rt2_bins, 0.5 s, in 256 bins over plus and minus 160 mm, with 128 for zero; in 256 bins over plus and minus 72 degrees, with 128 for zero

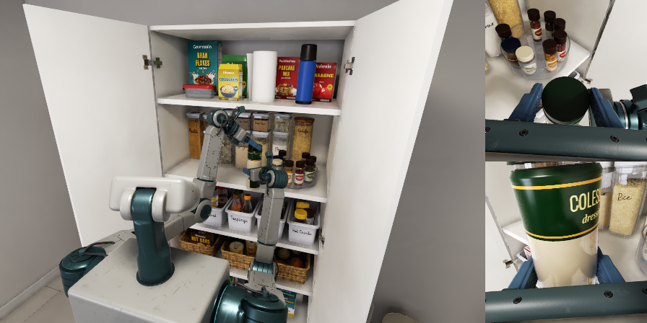R 713 -48 1476, 74 65 -18, 66 -75 0, 63. L 701 -61 1594, 50 -63 -60, -78 -63 0, 62. Camera -310 -303 1903, 90 26 -35, 29 -96 2

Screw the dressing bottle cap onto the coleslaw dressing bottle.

0 122 131 128 129 128 185 133 129 127 127 128 128 86 135
